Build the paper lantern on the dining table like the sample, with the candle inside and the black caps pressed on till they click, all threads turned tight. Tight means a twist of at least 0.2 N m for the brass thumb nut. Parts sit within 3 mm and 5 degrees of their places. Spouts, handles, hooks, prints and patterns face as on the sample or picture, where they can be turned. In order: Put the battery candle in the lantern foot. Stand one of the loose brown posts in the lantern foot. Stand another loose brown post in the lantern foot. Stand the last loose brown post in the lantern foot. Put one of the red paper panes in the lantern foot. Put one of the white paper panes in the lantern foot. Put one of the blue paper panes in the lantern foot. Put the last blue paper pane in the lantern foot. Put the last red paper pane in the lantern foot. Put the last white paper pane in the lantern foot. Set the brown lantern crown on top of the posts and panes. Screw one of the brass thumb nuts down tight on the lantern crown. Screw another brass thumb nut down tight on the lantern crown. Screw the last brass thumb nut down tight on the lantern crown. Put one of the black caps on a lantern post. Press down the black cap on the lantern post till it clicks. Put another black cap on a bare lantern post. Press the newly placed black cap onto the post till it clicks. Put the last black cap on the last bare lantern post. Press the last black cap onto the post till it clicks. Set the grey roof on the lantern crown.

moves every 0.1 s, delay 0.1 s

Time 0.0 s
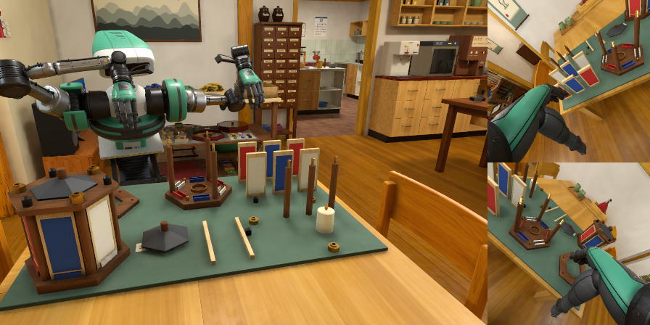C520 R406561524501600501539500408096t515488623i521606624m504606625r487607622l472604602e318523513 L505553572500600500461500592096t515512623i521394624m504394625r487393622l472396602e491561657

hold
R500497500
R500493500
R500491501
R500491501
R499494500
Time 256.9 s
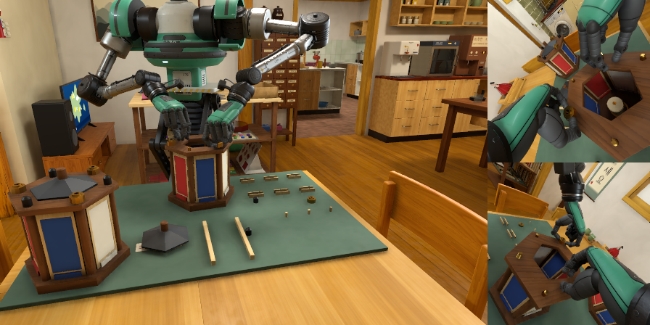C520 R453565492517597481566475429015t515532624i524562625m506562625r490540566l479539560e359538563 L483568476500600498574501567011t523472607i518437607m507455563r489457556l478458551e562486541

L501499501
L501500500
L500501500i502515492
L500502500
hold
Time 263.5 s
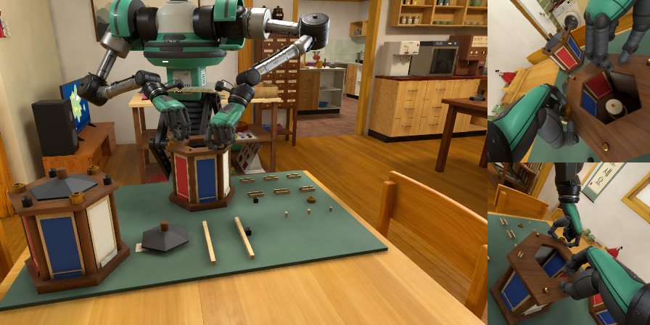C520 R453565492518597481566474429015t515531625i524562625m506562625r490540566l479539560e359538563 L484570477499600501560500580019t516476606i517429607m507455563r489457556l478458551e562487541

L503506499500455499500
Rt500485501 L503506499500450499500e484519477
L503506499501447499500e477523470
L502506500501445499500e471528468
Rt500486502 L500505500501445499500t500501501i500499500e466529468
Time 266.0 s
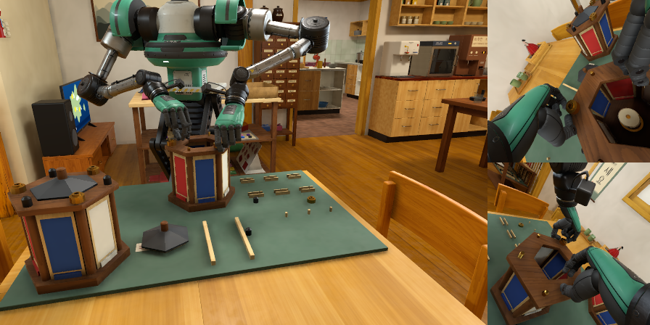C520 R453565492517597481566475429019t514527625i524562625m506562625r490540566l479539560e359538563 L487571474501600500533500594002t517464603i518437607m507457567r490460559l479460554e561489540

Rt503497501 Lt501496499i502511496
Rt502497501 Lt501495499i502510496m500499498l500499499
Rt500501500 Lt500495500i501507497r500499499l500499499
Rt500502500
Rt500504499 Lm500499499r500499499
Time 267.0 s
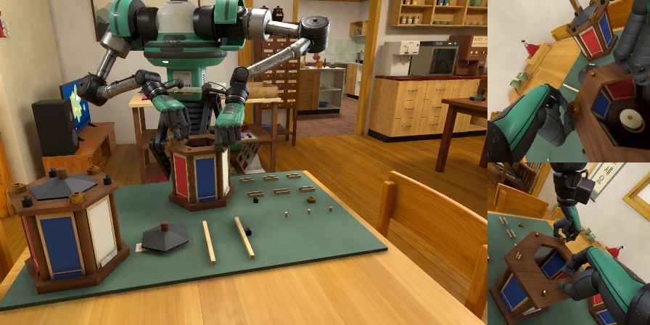C520 R453565491517597481566475429016t515531624i524562625m506562625r490540566l479539560e359538563 L487570474501600500529500596000t517460603i518441607m507455563r490458556l478459551e561489540

R499506500 L489497507500465501500t500514504i499492500m500501508r500501507l500501505
Rt501499501 L494499503500459500500t500509502i500497498m500500506r500501505
L497500501500457500500t500504500r500501503l500500502
Rt500495502 L498500500500457500500r500500502e473521473
R500503500t500494502 L499500501500457500500i500502499
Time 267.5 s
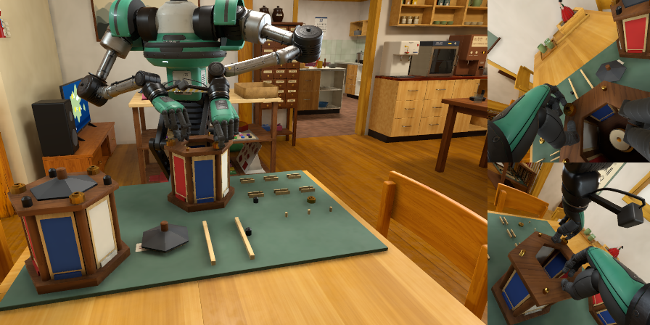C520 R453566492517597481566475429011t516536623i524562625m506562625r490540566l479539560e359538563 L482568477499600501469499595020t517477607i517427608m507457574r490460565l478460557e553498531

Rt500493502 L499499501500457499500i500502500l500500501
Rt500493502 L499500501500460499500
Rt500492502 L499500500500474499500
Rt499491502
hold
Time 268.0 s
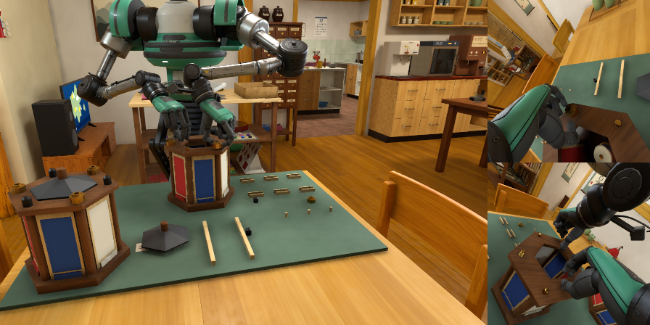C520 R453565492517597481566474429011t516535624i524562625m506562625r490540566l479539560e359538563 L482568477499600500416499554019t517477606i517429607m507456574r490460566l478461559e540508521

Rt499490502
Rt499489502
hold
Rt499488502 L499499500
hold
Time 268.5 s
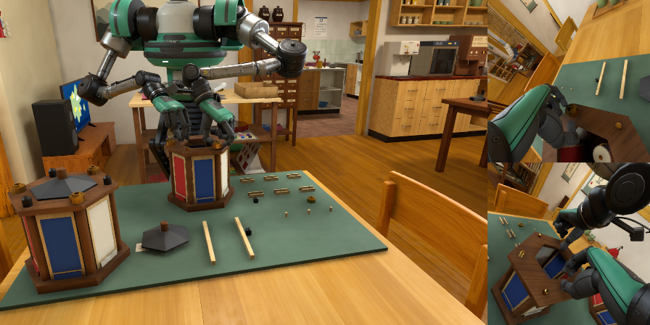C520 R453565492517597481566474429012t515534624i524562625m506562625r490540566l479539560e359538563 L482568477499600500415499553019t517477606i517429607m507456574r490460566l478461559e540508521

Rt499488502
Rt499488502
Rt499487502
hold
L499500500t500496500i500505500
R499506501t500487502 L497500500500502500500
R498507501 L497500499500506500500
R498508501t500487502 L497500497500510500500t500498500i500499500
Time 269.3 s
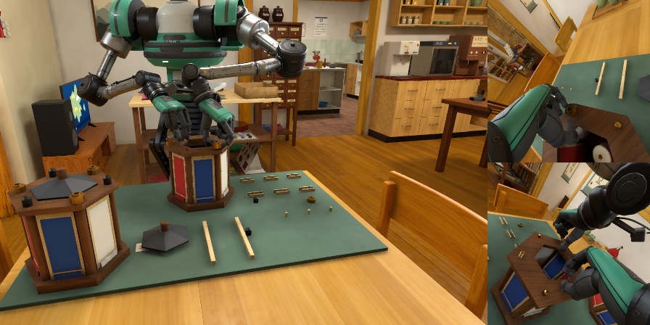C520 R453565491518597481566474429014t515533624i524562625m506562625r490540566l479539560e359538563 L482568478499600500416499554015t517474606i517432608m507456574r490460566l478461559e539508521

L498500496500522500500
R499508500t500486502 L499500497500539500500t500498501e526479514
L500500498500550500500t500497500
R499508501 L501500499501554500500
L500500499501555500500i500501500
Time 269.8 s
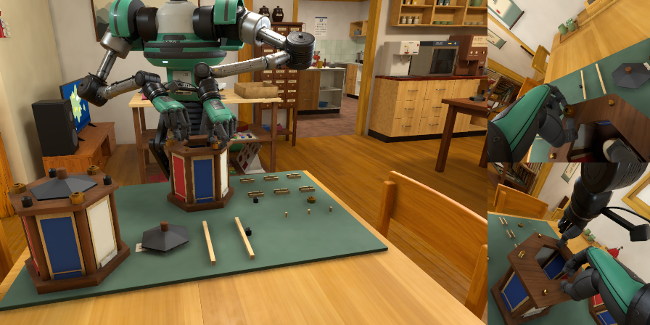C520 R453565491518597481566474429014t515533623i524562625m506562625r490540566l479539560e359538563 L481568476500600501454499589013t517471607i517430608m507456574r490460566l478461559e549501527

Rt500486503 L499500499500555501500t500499500
L499500500500551501500
L500500500500545501500t500499500
L500500499500540501500t501500500
L500500498500537501500t501501499i501504498r500500499
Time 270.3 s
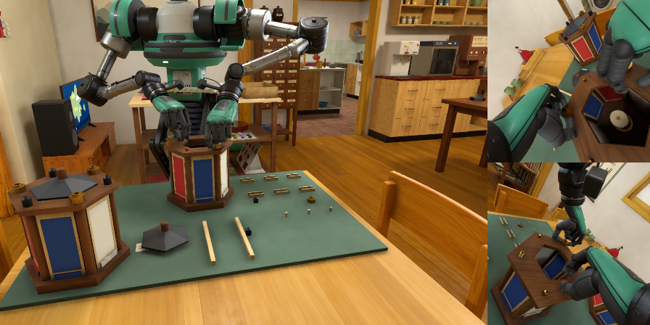C520 R453565491518597481566474429014t515533624i524562625m506562625r490540566l479539560e359538563 L481568476500600501545499589011t517469606i517429609m507456574r490460566l478461559e560490539

L500500498500534501500t501497498i502508497m500500497r500500497l501500498
L500500498501533500500t501493496i502510495
L500500498501534500500t500492497i501510496m500500497r500500497l501500497
Rt500485503 L499500499500537500500t500491496m500500497r500500497e492503486
L498500499500539501500m500500497l500500498
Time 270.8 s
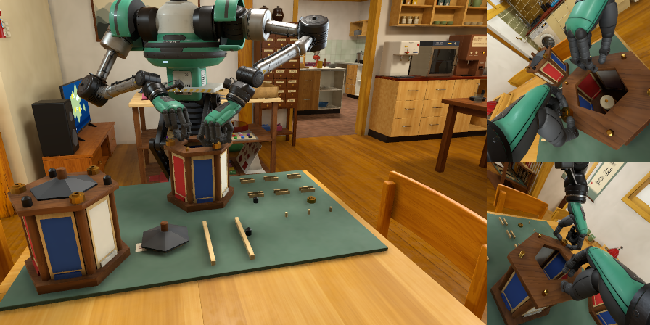C520 R453565492518597481566474429014t515533624i524562625m506562625r490540566l479539560e359538563 L481568476500600501589499546010t519469605i517432607m507456571r490460563l479461557e560489538

L498500499500543501500m500500497r500500497l500500498
Rt501485502 L497500499500549500500m500500497l500499498
L496500500501554500500i502509496m500500497r499500497l500499498
L496500501501556500500e467511465
L496500502501556500500m500500497r500499497l500499498e464509466
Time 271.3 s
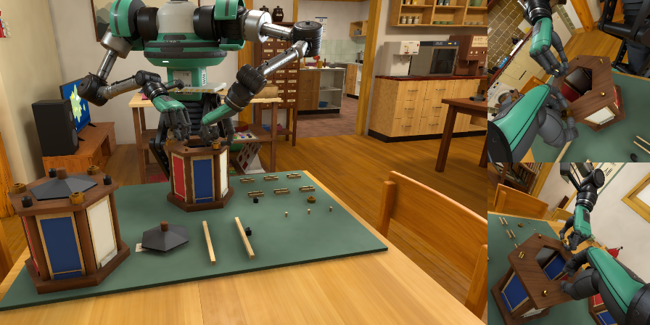C520 R453565491517597481566474429015t515532624i524562625m506562625r490540566l479539560e359538563 L481568475500600500594500466010t519470606i517434607m507456566r490460559l479460554e551494526

L496500502501556499500r500499498l500499498e462506468
L496500503501556499500i501506497m500499498e462504472
L496501504500556499500r500499499e465502476
L496501504500556499500m500499499e469500481
Rt501488502 L496501505501556498500t497488495r500498499e472499484
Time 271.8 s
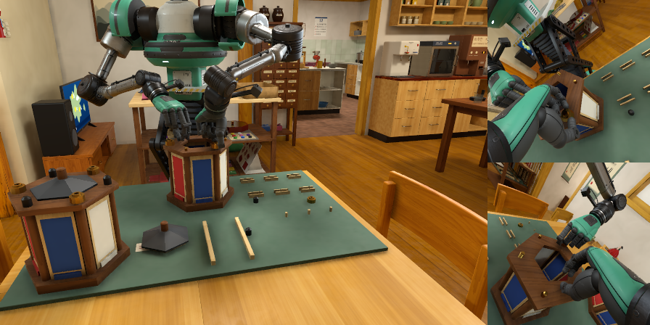C520 R453565491517597481566474429016t515531624i524562625m506562625r490540566l479539560e359538563 L481568475498600499522500402011t521472606i518436607m507456563r490459557l478459551e533496511

L496501505501556498500e478497488
Rt501488502 L496501505500556498500e484489490
L496500505500544498500e489487492
Rt501488502 L497500504500523499500t496488494
hold
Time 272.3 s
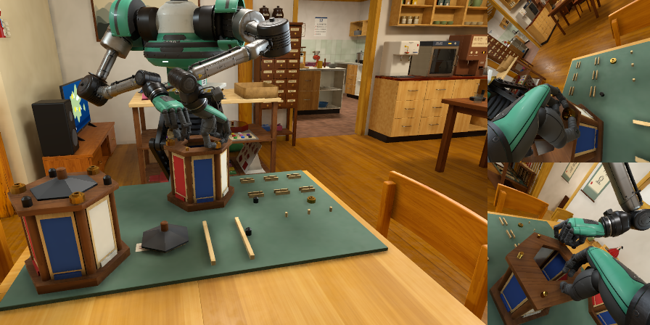C520 R453565491517597481566474429016t516531624i524562625m506562625r490540566l479539560e359538563 L481568476499600500434499425010t521471606i518435606m507455562r490457556l478458551e524492505

Rt500489502 L497501503500502499500t496489495
hold
hold
L496500504500494499500t497491496i501506498
Rt500489502 L496500505500485498500t499496498i500503499
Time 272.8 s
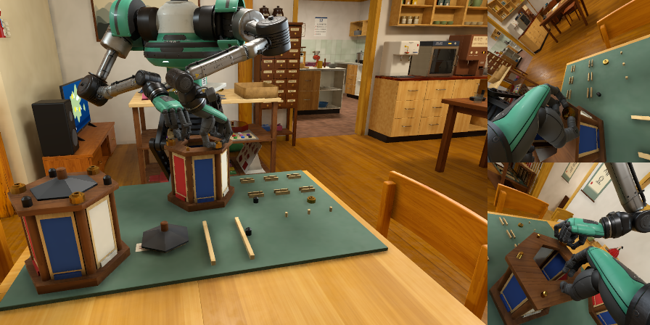C520 R453565491517597481566474429016t516531624i524562625m506562625r490540566l479539560e359538563 L481568476499600501429500429010t520470606i518434606m507455562r490457556l478458551e524492505

L497500504500469499500t500501500i499500500
Rt499489502 L497500502499454499500i500499500
L499500500499446499500t500502500i500498500e516504508
L501500499500444499500t500502500i500497500
Rt498487502 L503501499500444500500t500503499i500497500
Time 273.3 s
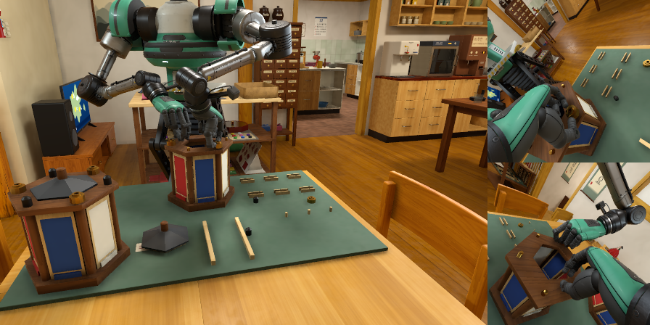C520 R453565492518597481566474429013t517533624i524562625m506562625r490540566l479539560e359538563 L480568477500600500483500401013t520472607i518433607m507455562r490457556l478458551e527494507

L504501499500444500500i500499500e533500521
Rt497486502 L504501500500444500500t502502499e536496525
L503500500500444500500e538494530
Rt497487502 L502501501500444500500t502500499
Rt497487502 L502500501500444501500
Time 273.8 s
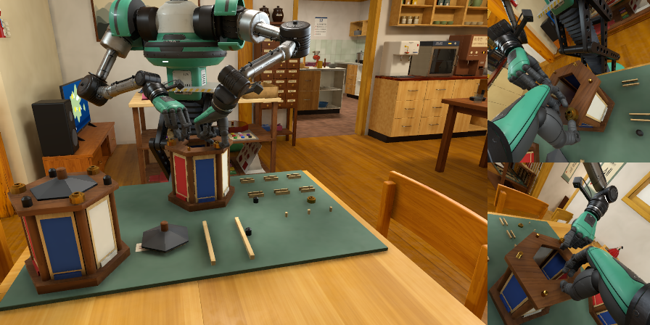C520 R453565492518597481566474429014t516533624i524562625m506562625r490540566l479539560e359538563 L480568476501600501575500433018t519476606i518431607m507455562r490457556l478458551e543493518

Rt497487502 L502500501500444501500t502498500
L501500501500446500500t502498500
Rt497487502 L500500502500453500500
L500500501499461500500
L500501500499466500500
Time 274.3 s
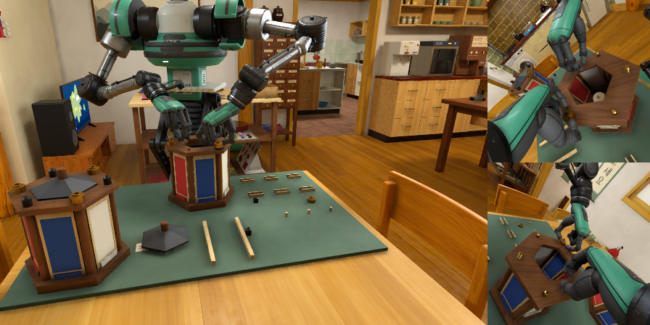C520 R453565492518597481566474429014t515533624i524562625m506562625r490540566l479539560e359538563 L481568476500600502597500524017t521475606i518431607m507455562r490457556l478458551e558489535

Rt497486503 L500500500499467500500t500499500
L500500501500467501500
L500500500500467501500t498502500i500499500m500501504r500501502l500501502
L500500499500465500500t496502500i499499500m500502507r500502506l500501503
Rt497485502 L500501499500461499500i499499501m500501509r500501505l501503504
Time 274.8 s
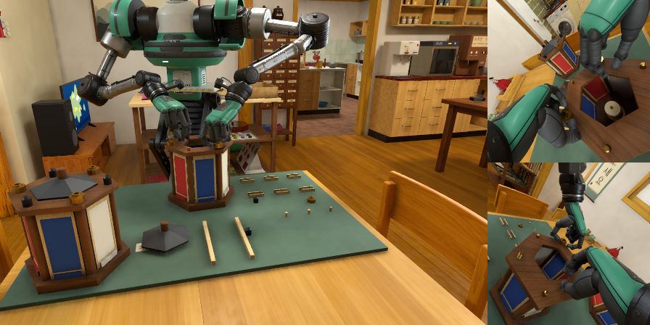C520 R453565492518597481566474429014t515533624i524562625m506562625r490540566l479539560e359538563 L481568477498600501567500575016t521475606i518431607m507455563r490457556l478459552e561487540

L500500499499457500500i499499501r500501503l501501505
L500500499499452500500m500500504r500500502e487514480
L499499499500447500500m500500503r500500502l500500503
Rt497485502 L499499499500445499500r500500502
Rt497484502 L499500500500444499500r500500502l500500502
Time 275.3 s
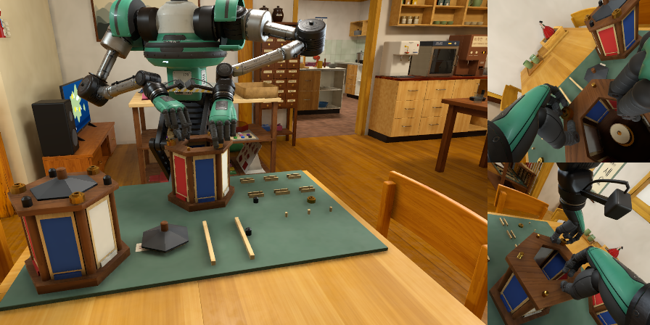C520 R453565492518597481566474429014t515533624i524562625m506562625r490540566l479539560e359538563 L481568477498600501492499600018t517476606i517430608m507457573r490459562l479461558e556493533

L499501501500444499500r500500502
L499501501501446499500e461523472
Rt497484501 L499501501502463499500r500501501
L499500500501484499500r500501501
hold
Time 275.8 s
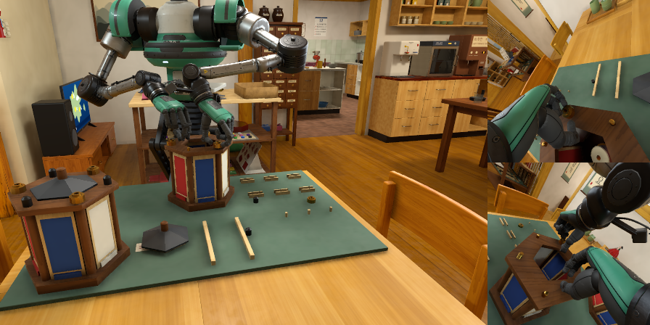C520 R453565492518597481566474429015t515532624i524562625m506562625r490540566l479539560e359538563 L481568477498600499416499555018t517476606i517429608m507457574r490459565l478461560e540505519

hold
hold
L499500501501502499500t500497500i501504500
L499500502501505499500t500495500i501505500
Rt497486503 L500500501501509499500i500500499
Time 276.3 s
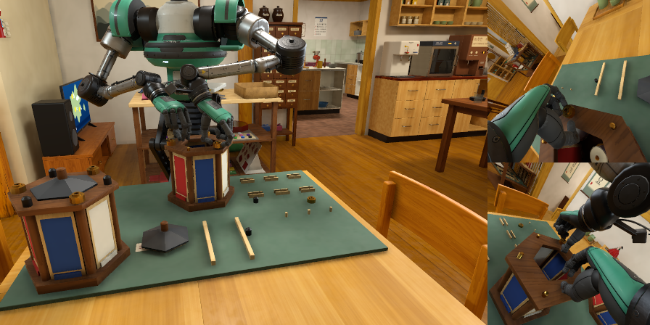C520 R453565492518597481566474429015t515532623i524562625m506562625r490540566l479539560e359538563 L481568477500600500415500553018t517476606i517429608m507457574r490460566l479461560e539506519

L501500500502515500500i500500499
L501500499501530500500
Rt498486502 L501500498500545500500t500499500
L501500499500553500500t500499500
L500500499500555500500t500499500
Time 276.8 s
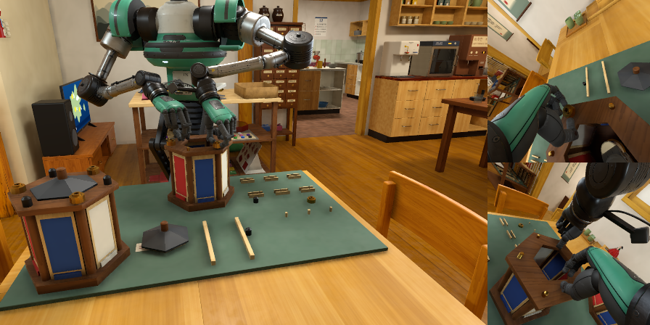C520 R453565492518597481566474429015t515532624i524562625m506562625r490540566l479539560e359538563 L482568478500600501445499584013t517471606i517429608m507457574r490460566l479461560e547500524

L500500499500555500500t500498500
L500501499500554500500
L500501499501548501500
L500500499501542501500
L500499498500538501500
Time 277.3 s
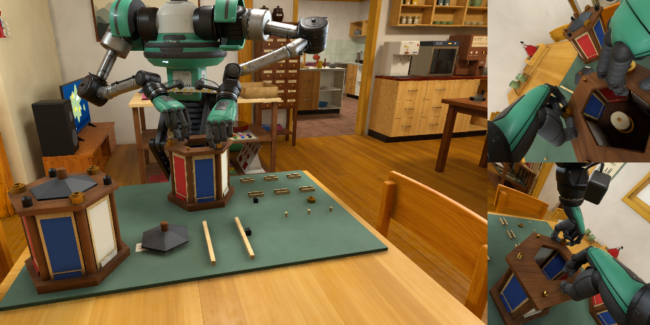C520 R453565492518597481566474429015t515532624i524562625m506562625r490540566l479539560e359538563 L481568478501600501538499593011t518469606i517429608m507457574r490460566l479461560e560489539

Rt498486503 L500500498500535501500t500502500
L500500497500533501500t500501499i500503499m500500499l500500499e499495496
L500500497500532501500t501496498i501507498m500500497r500500497l500500497
Rt498486502 L499500497500534500500t500499500i500503500m499500500r499500500l501500500
L499500499500536500500t500502501i500499501
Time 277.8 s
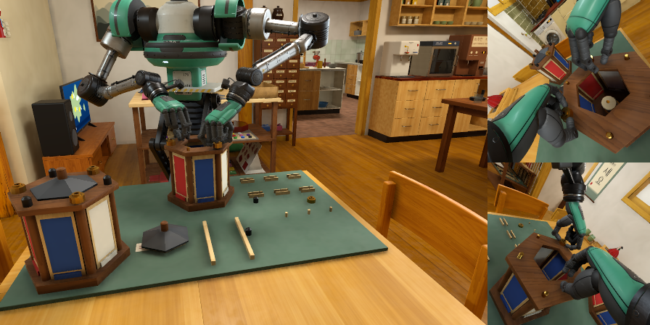C520 R453565492518597481566474429014t515532625i524562625m506562625r490540566l479539560e359538563 L482568477500600500585500552010t518470606i517432607m507457573r490460565l478461559e561486539

L498500499501538500500t499498499i500503499m500500501r500500501l500500501
L498501499501544500500t500493497i501507497m500500497r500500497l500500498
L498501499501551500500t500490496i501510496
L497500499501555500500i501508497m500500497r500500497l501500497e472511467
Rt499486501 L497500500501556500500t500489496i502509497m500500497r500500497
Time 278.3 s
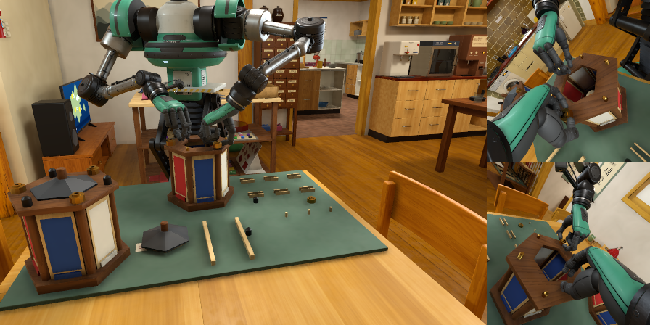C520 R453565492518597481566474429015t514532625i524562625m506562625r490540566l479539560e359538563 L482568477500600499598500479010t519470606i517434607m506457571r490460563l479461557e554491529

L496500501501556500500m500500497l501499498
L496500502501556499500m500500497r500500497l500499498e463506469
Rt500488502 L496501503501556499500t499488495i501508496m500500497l500500498e463502472
L496501503501556499500m500500497r500499497l500500498e465500476
Rt500489502 L496501504501556499500m500500497l500499498e469499481
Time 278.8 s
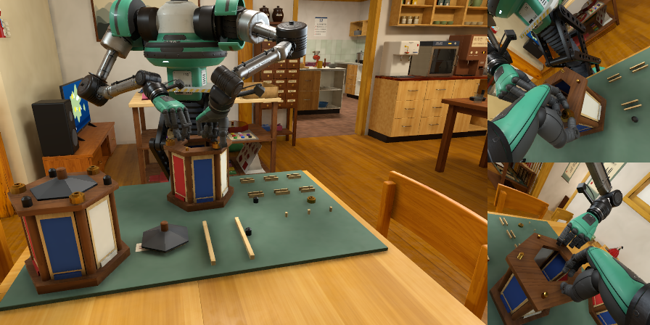C520 R453565492517597481566474429017t514530624i524562625m506562625r490540566l479539560e359538563 L482568476498600499535500406010t520472607i518436607m506457567r490460559l479460554e536494513

Rt500490502 L497501504500556498500m500499498l500499498e474498485
L497501505500556498500t496487495r500499499e480497489
Rt500491502 L496501505501555498500m500499499r500499499l500499499e485496492
L496501505501538499500
Rt500492502 L496501505501517499500t496488495r499499499
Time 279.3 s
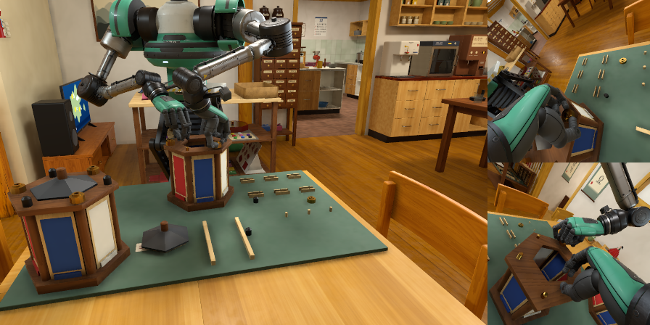C520 R453565492517597481566475429017t515530624i524562625m506562625r490540566l479539560e359538563 L482568476498600501441500420010t523471607i518436607m506456564r490459557l478459552e525492506

Lr499499499
Rt499492502
Rt499493502 Lt496491496i501507496
L495501504500497499500t498496499i500503499
L495501505499493499500t500501500i500499500
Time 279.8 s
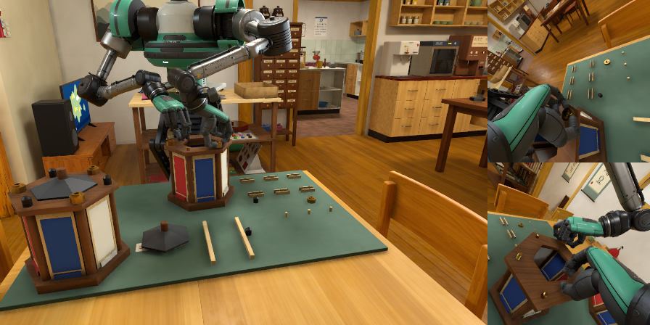C520 R453565492517597481566475429016t515531625i524562625m506562625r490540566l479539560e359538563 L482568477499600502430500429010t524470607i518435607m506455563r489458556l478458551e525492505

L495501505499491499500
Rt499492501 L496500503499489499500t499502500i500498500
L499500501500475499500t499502500i500497500
Rt498491502 L500501499500457499500t498504499i499496500
Rt498490502 L501501498500447499500t498504499e516505510
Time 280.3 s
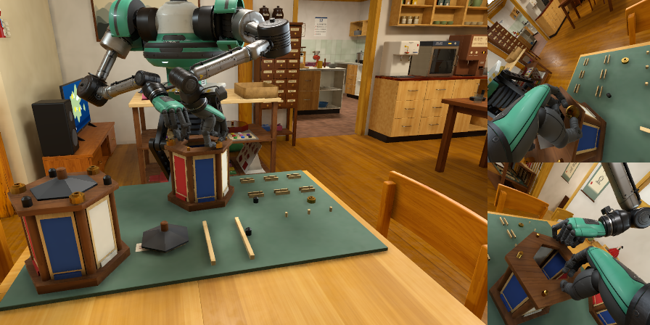C520 R453565492518597481566474429013t516533624i524562625m506562625r490540566l479539560e359538563 L480568478500600501455500410015t524474607i518432607m506455563r489458556l478458551e525493506

Rt497490502 L502501498500444500500i500498500
L502501498500444500500e529499517
Rt497490502 L502501499500444500500
L502500499500444500500t501500500
L502500499500444500500t501499500
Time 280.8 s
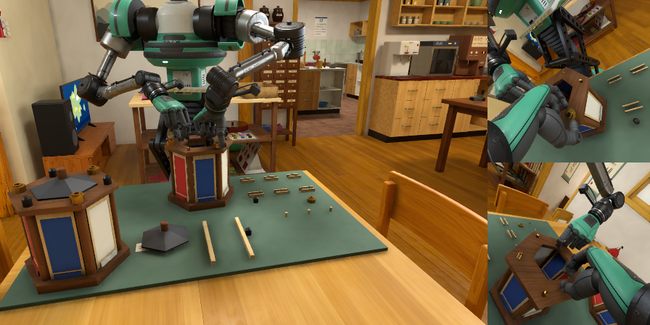C520 R453565492518597481566474429014t516533624i524562625m506562625r490540566l479539560e359538563 L480568477500600500552500415020t522478607i517430607m506455563r489458556l478458551e537495513

Rt497489502 L502500500500445500500t502499500e537492534
L502500500500445501500t502498500
L502500500499446501500
L502501500499447500500t500499500
L501501500500453500500t498500500m500501503r500502502l500501502
